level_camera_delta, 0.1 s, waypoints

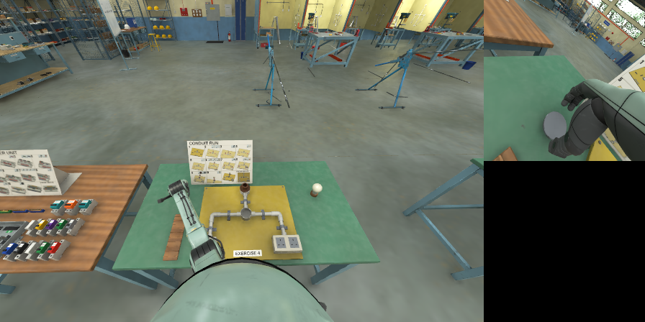R -362 854 545, 0 100 0, -39 0 92, 78, tips 19 7 149, 31 105 150, 8 104 149, -13 48 79. Base. Head 0 45. Camera 891, 0 71 71, 100 0 0

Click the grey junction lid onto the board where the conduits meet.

R498524500500501501501t500499500i500500500m500500500r500500500 B499500500 E501501
